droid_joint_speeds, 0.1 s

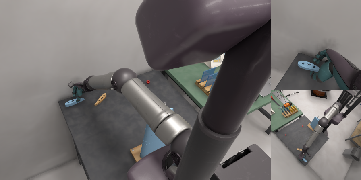R joints -7 89 3 40 32 13 -12, 799 159 47, 2 35 -94, 100 -8 -1, 35, tips 15 22 124, 23 72 125, 6 72 125, -10 40 66, -21 39 60. Torso joints 778. Base. Camera -148 334 1041, 60 -37 -71, -48 -87 4

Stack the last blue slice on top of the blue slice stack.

[-0.02, 0.00, -0.01, 0.01, 0.02, -0.03, 0.05, 0.63, 0.000, 0.000, 0.000, 0.000, 0.000, 0.000, 0.000, 0.000, 0.000, 0.000, 0.000, 0.000, 0.000, 0.000, 0.000, 0.000, 0.000, 0.000, 0.00]
